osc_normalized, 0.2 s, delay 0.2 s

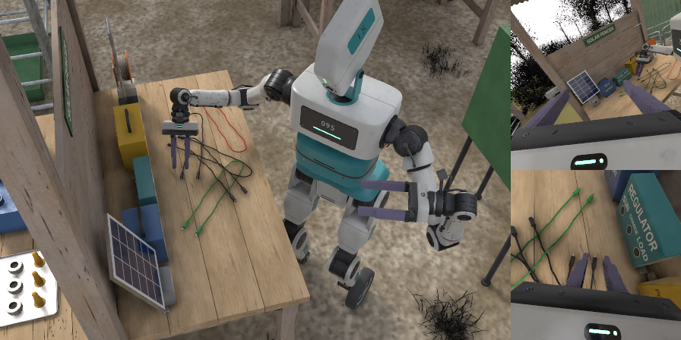R 335 -491 59, 50 31 -81, 52 -85 0, 35. L 377 236 424, 38 -92 -11, -89 -33 -32, 128. Base. Camera 1308 515 1592, -54 -37 -75, -56 83 0

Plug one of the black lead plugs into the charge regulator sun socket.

[0.004, -0.001, -0.090, 0.000, 0.000, 0.000, 0.58, 0.000, 0.000, 0.000, 0.000, 0.000, 0.000, -1.00, 0.000, 0.000, 0.000]
